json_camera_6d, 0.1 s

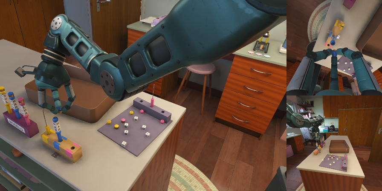R -268 38 662, -6 83 56, 53 -45 72, 13, tips 0 -14 152, 13 8 152, -13 7 152. Base. Camera 614, 6 -83 -56
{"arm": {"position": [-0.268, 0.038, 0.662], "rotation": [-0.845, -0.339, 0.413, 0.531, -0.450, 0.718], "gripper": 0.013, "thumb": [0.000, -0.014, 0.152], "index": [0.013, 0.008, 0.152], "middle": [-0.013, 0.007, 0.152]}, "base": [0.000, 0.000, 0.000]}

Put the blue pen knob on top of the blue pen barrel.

{"arm": {"position": [-0.283, 0.038, 0.658], "rotation": [-0.880, -0.307, 0.362, 0.471, -0.473, 0.744], "gripper": 0.000, "thumb": [0.000, -0.006, 0.148], "index": [0.003, 0.002, 0.146], "middle": [-0.003, 0.002, 0.147]}, "base": [0.000, 0.000, 0.000]}
